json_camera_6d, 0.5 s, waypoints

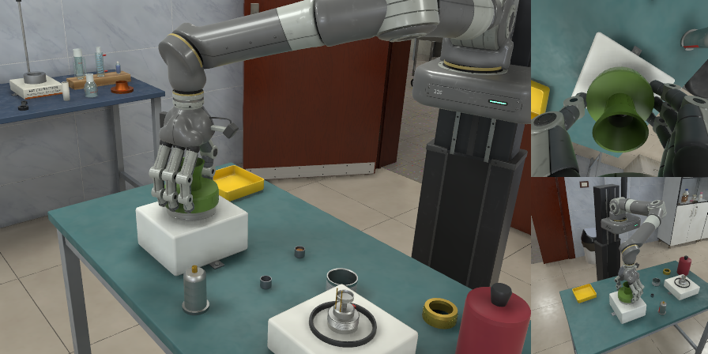R -152 22 1164, -2 92 40, -42 35 -83, 106, tips 0 -64 176, 30 58 178, 0 65 178, -30 58 178. Camera 627, 2 -92 -40
{"arm": {"position": [-0.152, 0.022, 1.164], "rotation": [0.906, 0.187, -0.380, -0.423, 0.353, -0.834], "gripper": 0.106, "thumb": [0.000, -0.064, 0.176], "index": [0.030, 0.058, 0.178], "middle": [0.000, 0.065, 0.178], "ring": [-0.030, 0.058, 0.178]}}

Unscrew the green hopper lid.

{"arm": {"position": [-0.154, 0.020, 1.165], "rotation": [0.845, -0.193, 0.499, 0.534, 0.351, -0.769], "gripper": 0.091, "thumb": [0.000, -0.035, 0.175], "index": [0.030, 0.040, 0.177], "middle": [0.000, 0.046, 0.179], "ring": [-0.030, 0.040, 0.177]}}
